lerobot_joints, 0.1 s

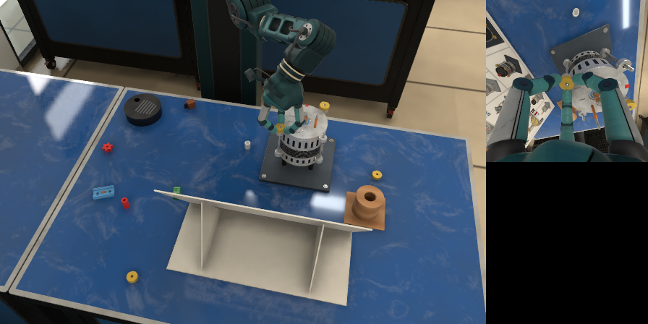R joints -46 34 77 -43 -110 -99, 454 289 176, 1 0 -100, -64 77 0, 21, tips 0 -20 151, 17 10 152, -15 9 151. Torso joints 776. Base. Camera 1214 387 981, -61 -16 -78, -24 97 -1
{"j1.pos": -46.3, "j2.pos": 33.6, "j3.pos": 77.5, "j4.pos": -43.0, "j5.pos": -110.0, "j6.pos": -98.8, "grip.pos": 14, "thumb_x.pos": 0.0, "thumb_y.pos": -19.5, "thumb_z.pos": 151.1, "index_x.pos": 16.5, "index_y.pos": 9.5, "index_z.pos": 151.5, "middle_x.pos": -15.2, "middle_y.pos": 8.8, "middle_z.pos": 151.4, "t1.pos": 775.9, "forward.pos": 0.0, "left.pos": 0.0, "turn_left.pos": 0.0}

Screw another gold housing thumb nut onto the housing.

{"j1.pos": -46.3, "j2.pos": 33.5, "j3.pos": 77.6, "j4.pos": -42.9, "j5.pos": -109.3, "j6.pos": -100.0, "grip.pos": 4, "thumb_x.pos": 0.0, "thumb_y.pos": -17.0, "thumb_z.pos": 150.1, "index_x.pos": 12.0, "index_y.pos": 7.0, "index_z.pos": 149.5, "middle_x.pos": -10.6, "middle_y.pos": 6.2, "middle_z.pos": 149.4, "t1.pos": 775.9, "forward.pos": 0.0, "left.pos": 0.0, "turn_left.pos": 0.0}
